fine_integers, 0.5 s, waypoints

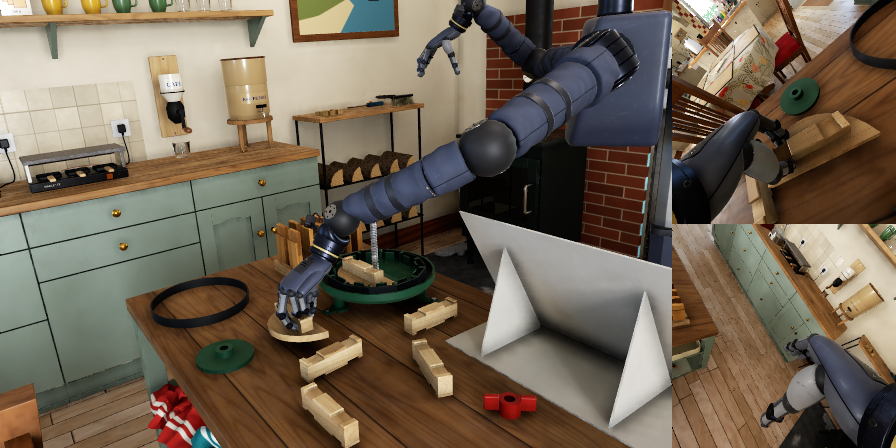R 531 -302 489, 0 0 -100, 100 0 0, 96, tips 15 -12 123, 21 106 124, 4 106 125, -13 107 122, -28 104 102. L 576 581 61, 0 0 -100, -54 -84 0, 20, tips 15 -29 124, 24 -64 126, 7 -64 125, -10 -40 61, -21 -40 55. Base. Camera 62 1389 560, 44 -85 -30, -90 -44 -7
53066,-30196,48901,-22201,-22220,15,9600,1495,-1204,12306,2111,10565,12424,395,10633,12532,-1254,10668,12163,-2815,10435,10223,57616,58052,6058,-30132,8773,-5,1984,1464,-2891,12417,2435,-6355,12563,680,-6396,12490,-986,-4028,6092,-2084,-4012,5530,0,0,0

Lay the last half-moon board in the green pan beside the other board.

53019,-30244,48914,-22205,-22222,2,9600,1492,-1200,12307,2113,10562,12425,393,10631,12533,-1256,10666,12164,-2816,10434,10224,57014,54218,11467,-28130,14102,-118,494,1879,-6154,11038,2163,-4568,11921,522,-4913,11822,-982,-4113,5693,-2109,-4084,5260,0,0,-1
